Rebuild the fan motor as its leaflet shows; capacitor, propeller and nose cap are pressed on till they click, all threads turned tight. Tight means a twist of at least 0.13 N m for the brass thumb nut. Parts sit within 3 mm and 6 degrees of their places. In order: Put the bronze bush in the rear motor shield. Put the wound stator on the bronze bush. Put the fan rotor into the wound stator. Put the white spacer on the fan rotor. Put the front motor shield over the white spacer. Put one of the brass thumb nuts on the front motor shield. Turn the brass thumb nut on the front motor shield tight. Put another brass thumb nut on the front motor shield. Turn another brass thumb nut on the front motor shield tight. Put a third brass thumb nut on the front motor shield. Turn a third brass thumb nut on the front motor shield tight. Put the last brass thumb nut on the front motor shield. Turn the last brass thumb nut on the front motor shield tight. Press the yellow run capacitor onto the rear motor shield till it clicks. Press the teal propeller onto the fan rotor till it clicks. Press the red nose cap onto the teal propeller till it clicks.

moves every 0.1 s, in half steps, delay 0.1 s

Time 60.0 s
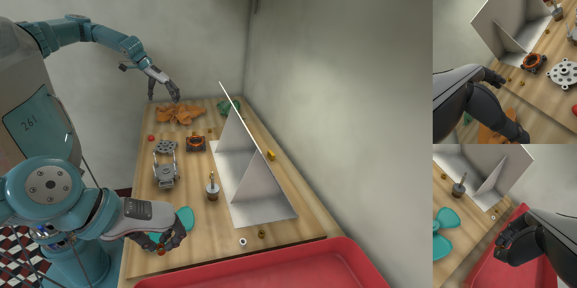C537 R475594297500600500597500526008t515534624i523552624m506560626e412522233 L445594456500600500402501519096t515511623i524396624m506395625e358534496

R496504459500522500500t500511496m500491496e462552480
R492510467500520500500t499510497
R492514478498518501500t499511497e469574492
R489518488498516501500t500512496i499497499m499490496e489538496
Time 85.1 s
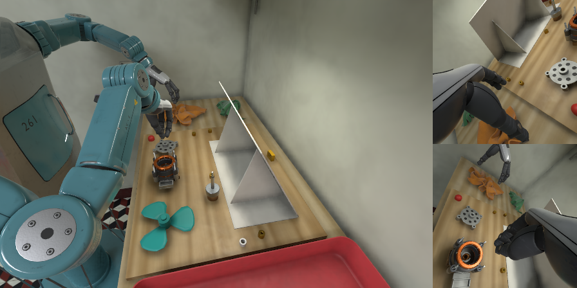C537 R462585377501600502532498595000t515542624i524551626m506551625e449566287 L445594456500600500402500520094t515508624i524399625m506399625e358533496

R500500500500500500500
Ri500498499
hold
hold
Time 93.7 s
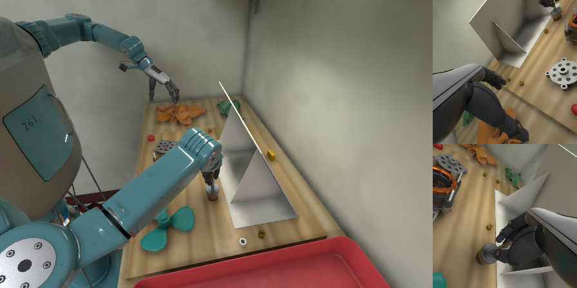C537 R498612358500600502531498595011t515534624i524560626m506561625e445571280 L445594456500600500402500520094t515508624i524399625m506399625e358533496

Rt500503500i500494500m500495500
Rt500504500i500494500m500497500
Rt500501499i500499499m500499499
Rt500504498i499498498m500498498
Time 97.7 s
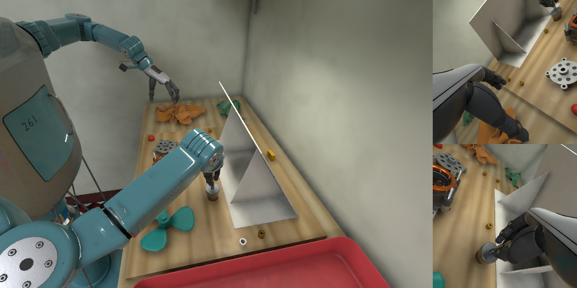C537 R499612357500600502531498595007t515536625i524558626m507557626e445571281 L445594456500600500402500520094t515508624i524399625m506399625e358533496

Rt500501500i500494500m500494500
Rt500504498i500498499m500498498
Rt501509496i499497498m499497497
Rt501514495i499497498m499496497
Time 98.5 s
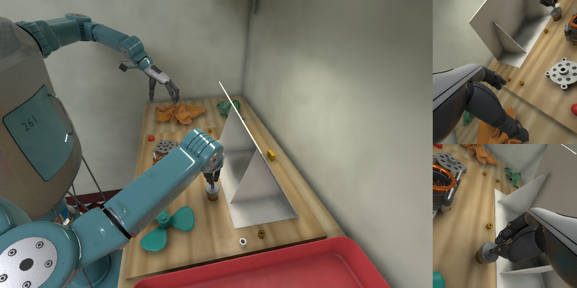C537 R498612357500600502531498595000t515540624i524555626m506554625e445571281 L445594456500600500402500520094t515508624i524399625m506399625e358533496

R500496500
R500492500
R500490500
R500488500t500508497i499495498m500496498
R500490500t501509497
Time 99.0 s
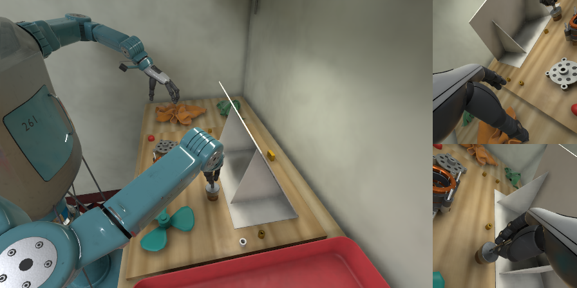C537 R498611357500600502531498595000t515540624i524555626m506554625e445570281 L445594456500600500402500520094t515508624i524399625m506399625e358533496

R500492500t501510497i499494498m500495498
hold
R500496500
Rt500510496i498494498
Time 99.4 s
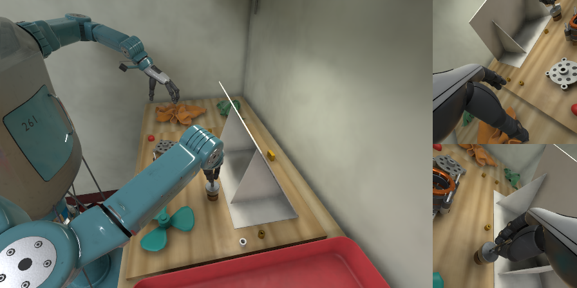C537 R499610357500600502531498595000t516540624i525555626m506554625e445570281 L445594456500600500402500520094t515508624i524399625m506399625e358533496

R500488500
R500472500
R498456501
R494448502
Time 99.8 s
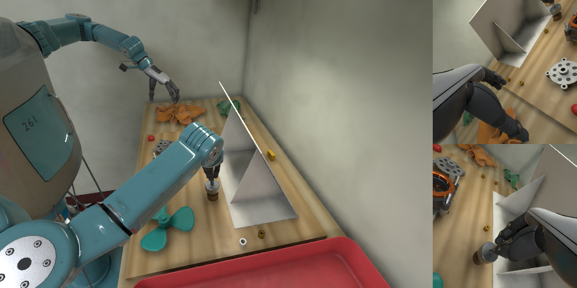C537 R499607357500600502531498595000t516540624i524555626m507554625e446569280 L445594456500600500402500520094t515508624i524399625m506399625e358533496

R487444506
R478442511
R462446523
R441456533e505488496
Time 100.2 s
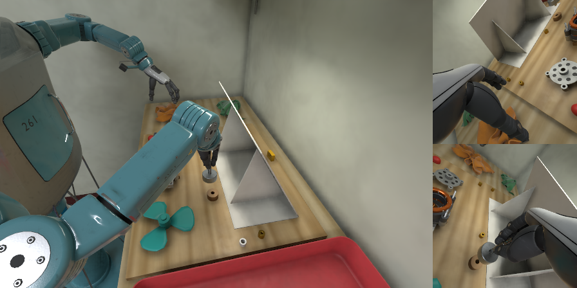C537 R496596359501600502531498595000t516540624i524555626m507554625e448565280 L445594456500600500402500520094t515508624i524399625m506399625e358533496

R425470542
R415484545
R409492550
R407494552
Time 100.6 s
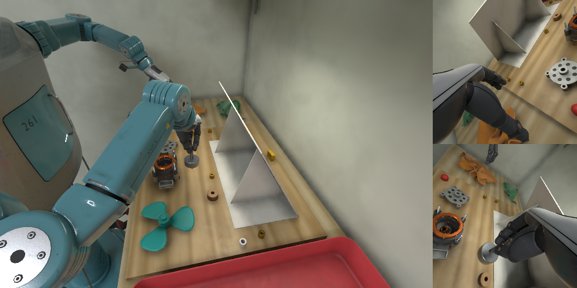C537 R481589367501600502531498595000t516540624i524555626m507554625e448564280 L445594456500600500402500520094t515508624i524399625m506399625e358533496

R412500548
R419512544
R441526533
R468540518
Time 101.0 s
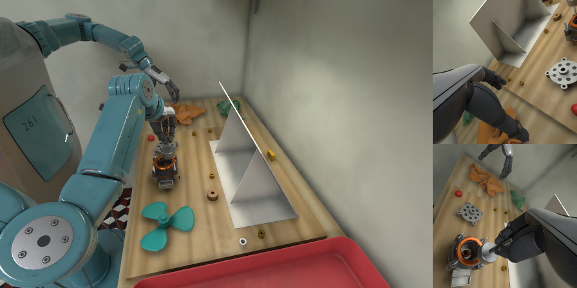C537 R462590377501600502531498595000t516540624i524555626m507554625e448568286 L445594456500600500402500520094t515508624i524399625m506399625e358533496

R487534506
R497518500
hold
hold
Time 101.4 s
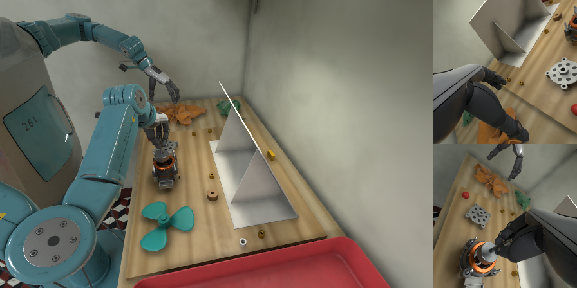C537 R458597380501600502531498595000t516540624i524555626m507554626e446572287 L445594456500600500402500520094t515508624i524399625m506399625e358533496

hold
R499510498503500497500
R500520497503500495500
R500524497
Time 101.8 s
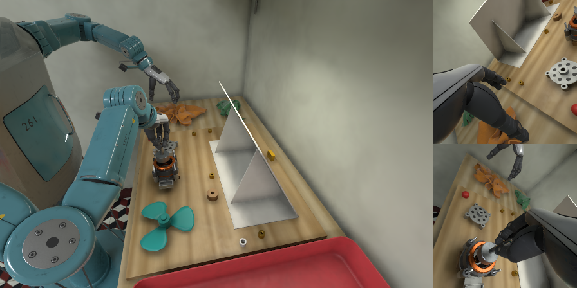C537 R458598379501600503531497595000t516540624i524555626m507554626e445573287 L445594456500600500402500520094t515508624i524399625m506399625e358533496

R500520500
R500518500
R500516500
R499516498
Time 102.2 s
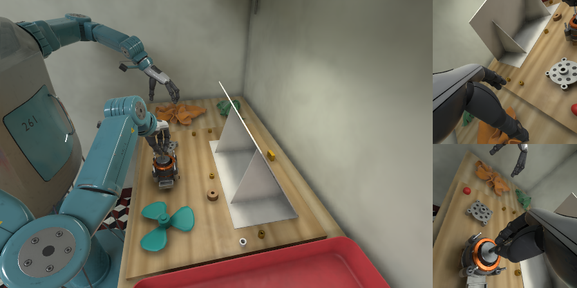C537 R458602379503600503531496595000t516540624i524555626m507554626e443575285 L445594456500600500402500520094t515508624i524399625m506399625e358533496

R499516498
R499514498
hold
hold
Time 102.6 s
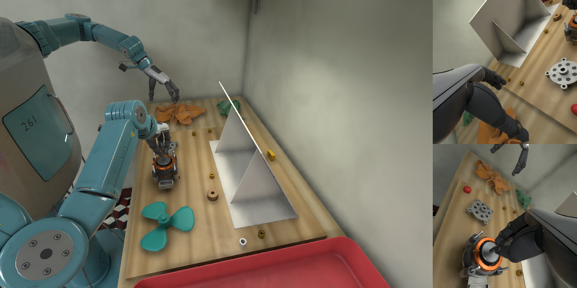C537 R458604379503600504531495595000t516541624i524555626m506553625e443576285 L445594456500600500402500520094t515508624i524399625m506399625e358533496

R499492498
R499474498
R500460500
R500458500
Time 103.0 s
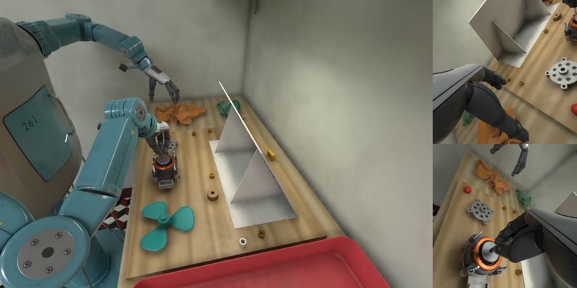C537 R458601379503600503531496595000t516541624i524556626m506553625e444574286 L445594456500600500402500520094t515508624i524399625m506399625e358533496

R500472500
hold
hold
hold
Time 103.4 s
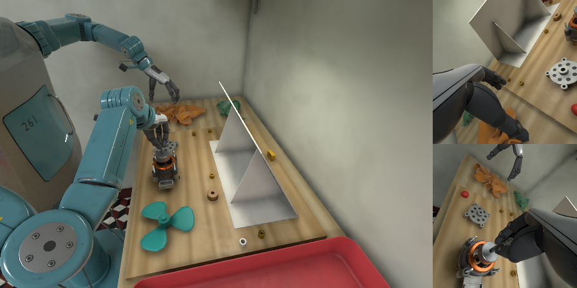C537 R458597379503600503531496595000t516541624i524556626m506553625e445573286 L445594456500600500402500520094t515508624i524399625m506399625e358533496

R500512500498500501500
R500526500497500503500
R499530498
R499524498
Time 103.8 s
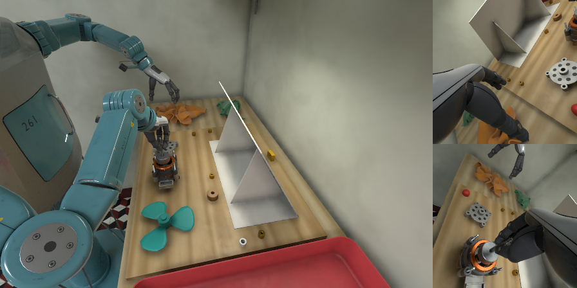C537 R458600379502600502531497595000t516541624i524556626m506553625e445574286 L445594456500600500402500520094t515508624i524399625m506399625e358533496

R500520500
R500518500
R499514498
hold
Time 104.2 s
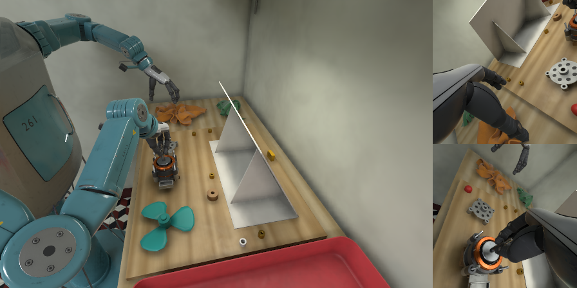C537 R458604379502600502531498595000t516541624i524556626m506553625e443576286 L445594456500600500402500520094t515508624i524399625m506399625e358533496

hold
hold
R500502500
R500508500
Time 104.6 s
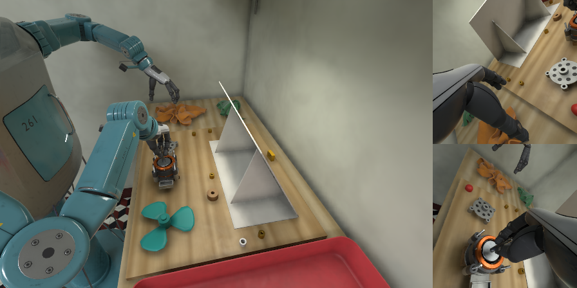C537 R458606379502600502531497595000t516541624i524556626m506553625e442576285 L445594456500600500402500520094t515508624i524399625m506399625e358533496

R500510500
R500506500
R500502500
hold
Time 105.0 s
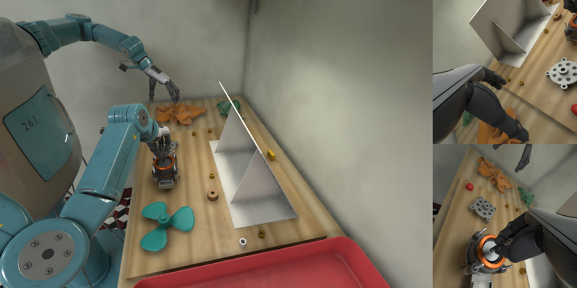C537 R458607379502600502531497595000t516541624i524556626m506553625e442577285 L445594456500600500402500520094t515508624i524399625m506399625e358533496

hold
R500502500t500506498i498496498m500498498
Rt500497499i500503499m500506499
Rt500486501i500511500m500514500
Rt499483501i500514500m500516501
Rt499484501i499512500m500514501
Rt500492500i499506500m500506500
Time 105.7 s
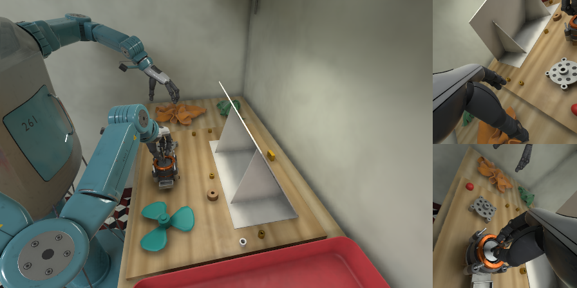C537 R458607379502600502531498595019t515531624i524564626m506565625e442577285 L445594456500600500402500520094t515508624i524399625m506399625e358533496

hold
hold
hold
hold
R500484500
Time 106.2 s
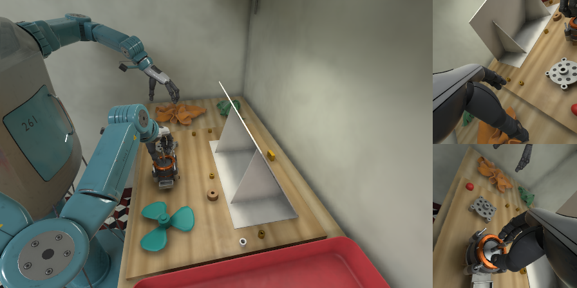C537 R458607379502600502531498595033t515523624i523570626m506571625e442577285 L445594456500600500402500520094t515508624i524399625m506399625e358533496

R500458500
R505436493498502501500
R514426480498508501500
R530444455500516500500
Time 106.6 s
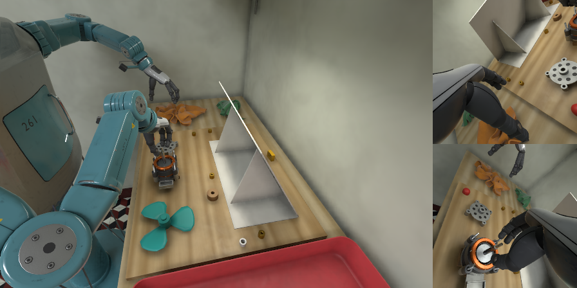C537 R458597378501600502532498595033t515523624i523570626m506571625e444574286 L445594456500600500402500520094t515508624i524399625m506399625e358533496

R549480428500522500500e493478440
R558508412498528501500e480484425
R563518408498530501500
R563520408500530500500
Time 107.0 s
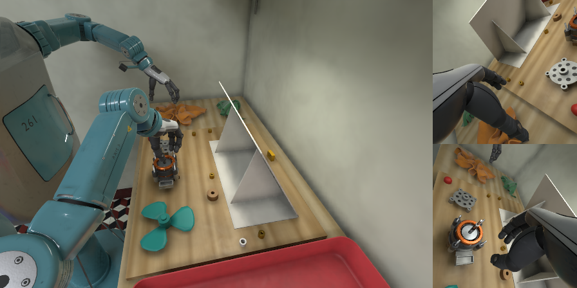C537 R469594362501600501548499588033t515523624i523570626m506571625e444569275 L445594456500600500402500520094t515508624i524399625m506399625e358533496

R563520408500530500500
R563520408498530501500
R563520408498530501500
R564520407500530500500
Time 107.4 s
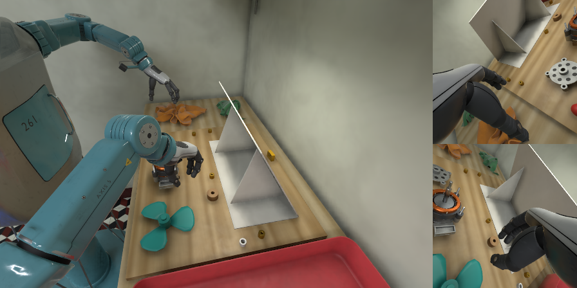C537 R483598343500600501567499575033t515523624i523570626m506571625e437567261 L445594456500600500402500520094t515508624i524399625m506399625e358532496

R563520408500530500500
R568524417497532500500
R579532429497534500500
R586546449500534500500
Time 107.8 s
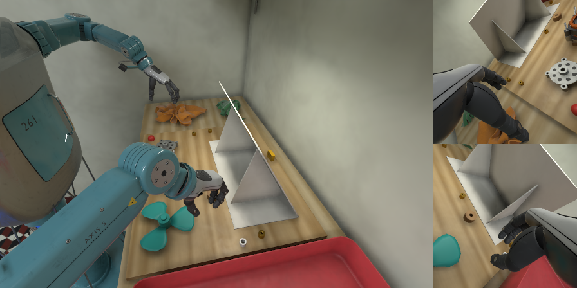C537 R497603324500600500582500557033t515523624i523570626m506571625e432564254 L445594456500600500402500520094t515508624i524399625m506399625e358532496

R588556476500534500500
R581554498499530498500
R566544509499522498500
R540530510499514498500
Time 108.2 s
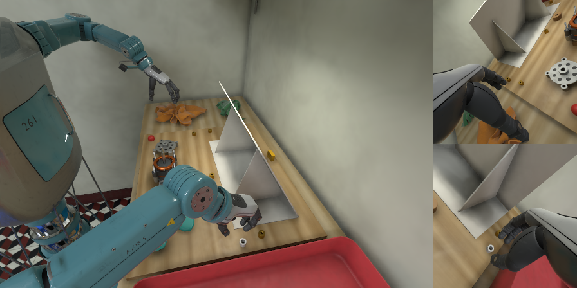C537 R515614319499600500593501537033t515523624i523570626m506571625e436569262 L445594456500600500402500519094t515508624i524399625m506399625e358532496

R517514507
hold
hold
hold
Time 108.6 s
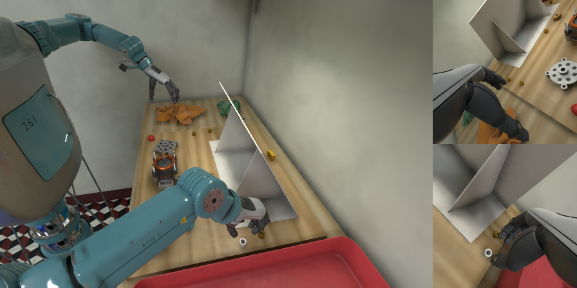C537 R518617320500600500594500533033t515523624i523570626m506571625e438570267 L445594456500600500402500520094t515508624i524399625m506399625e358532496

hold
R500516503
R500532503
R497542503
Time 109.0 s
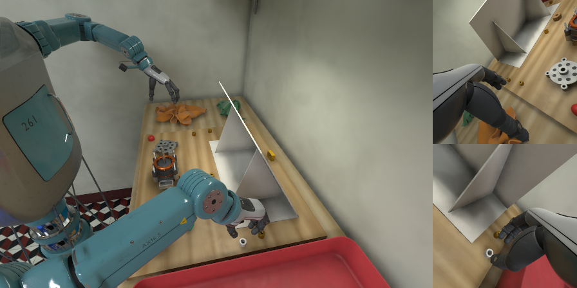C537 R518619320500600500594500533033t515523624i523570626m506571625e438571267 L445594456500600500402500520094t515508624i524399625m506399625e358532496

R498540501
R500536500
R500530500e498504501
R498520501
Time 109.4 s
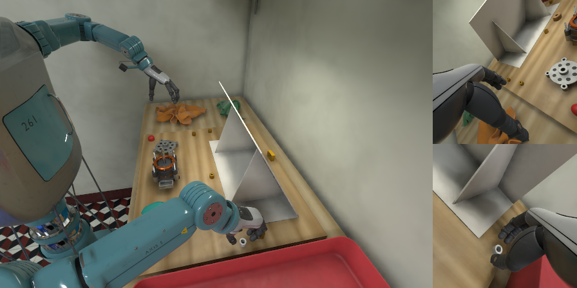C537 R518627320500600500594500533033t515523624i523570626m506571625e437574269 L445594456500600500402500520094t515508624i524399625m506399625e358532496

hold
R500500500
hold
Rt500503500i500497500m500498500
Rt500505500i500494500m500496500
Rm500496500
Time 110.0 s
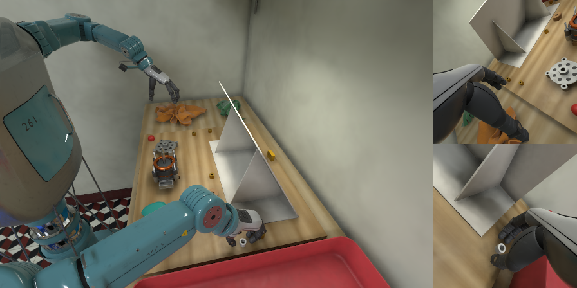C537 R518629320500600500594500533032t515523624i523570626m506570625e437574269 L445594456500600500402500520094t515508624i524399625m506399625e358533496

Rt500504500i500494500m500496500
Rt500504500i500494500m500496500
Ri500494500m500496500
Rt500503500i500494500m500496500
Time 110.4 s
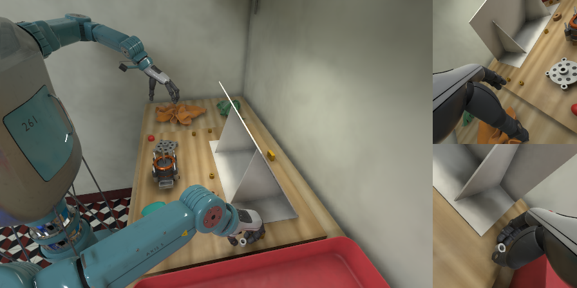C537 R518628320500600500594500533020t516529624i523563626m506565625e437574269 L445594456500600500402500520094t515508624i524399625m506399625e358533496

Rt500503500i500494499m500495500
Rt499504500i500494499
Ri500494500m500495500
Rt500501500i501500500m500499500
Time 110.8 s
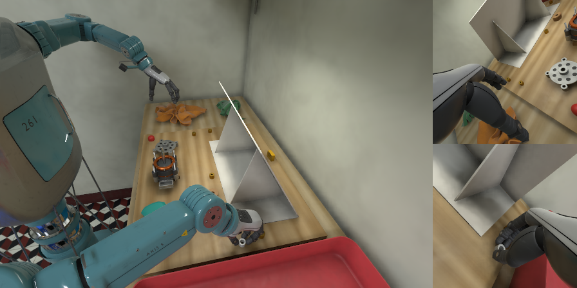C537 R518628320500600500594500533012t515532624i524556625m506561625e437574269 L445594456500600500402500520094t515508624i524399625m506399625e358533496

Rt501506498i499499499m500498499
Rt501511497i499498498m500496498
Rt501514496i498496498m500494497
R497498500t501512496i499495498
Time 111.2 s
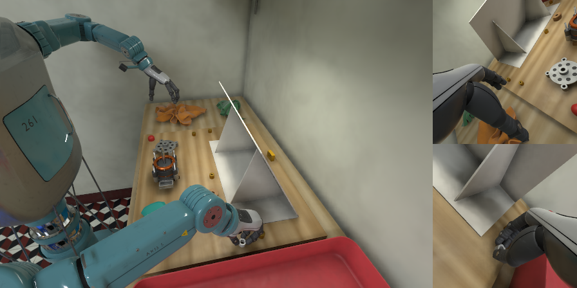C537 R518628320500600500594500533010t516533624i524555625m506560626e437574269 L445594456500600500402500520094t515508624i524399625m506399625e358533496

R482482497t501512496i499494498m499492496
R465464493
R445448489
R434436494i499497499m500491497
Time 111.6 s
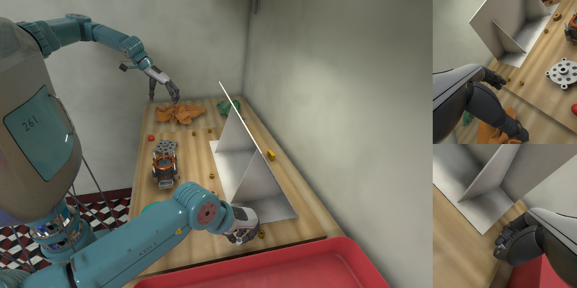C537 R514625320500600500594500533007t516535624i523553624m506560625e435573265 L445594456500600500402500520094t515508624i524399625m506399625e358533496

R427436511
R424440532
R430452553
R436464569
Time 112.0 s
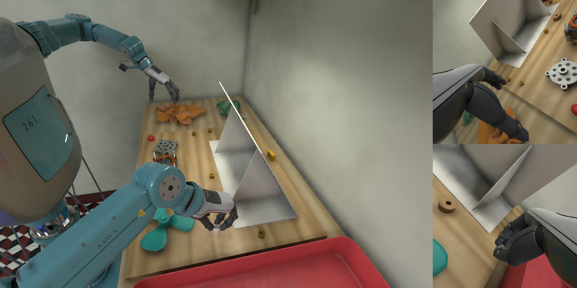C537 R499611322501600500594499533007t516535624i523553625m506560626e431570257 L445594456500600500402500520094t515508624i524399625m506399625e358533496

R439472579
R442474583
R445476586
R445476586e530516564
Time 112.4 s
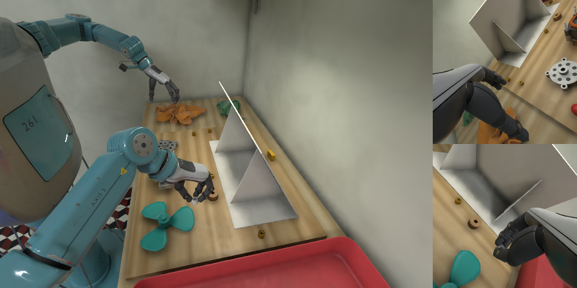C537 R486605338500600500594500533007t516535624i523553625m506560626e434573264 L445594456500600500402500519094t515508624i524399625m506399625e358533496

R443478584e529512570
R445476583
R443476584
R443478584t500511497m499491496
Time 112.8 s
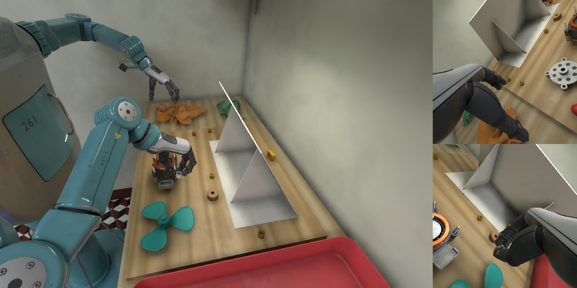C537 R474600356500600500594500533007t516535624i523553625m506560626e440577280 L445594456500600500402500520094t515508624i524399625m506399625e358533496

R445476583
R446478579
R456482565e509494574
R470488548e511486549
